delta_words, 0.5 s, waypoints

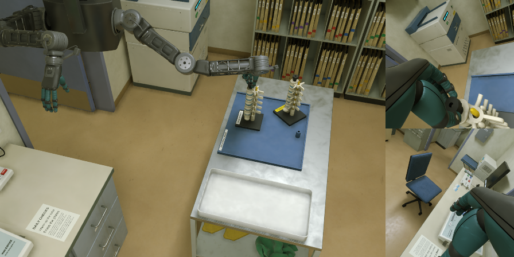R -534 1015 1132, 2 100 -3, -21 -3 -98, 96, tips 15 -12 123, 21 106 124, 4 106 125, -13 107 122. L 274 1319 1573, 0 100 0, 33 0 -94, 23, tips 16 -26 124, 24 -64 126, 6 -64 126, -10 -40 66. Base. Camera 1604, -1 72 69, 100 2 0

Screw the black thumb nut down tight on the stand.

R right 0t500500500 L down 1 near 1 cw 57 close 17t501471489i498514494m499513494r500500495
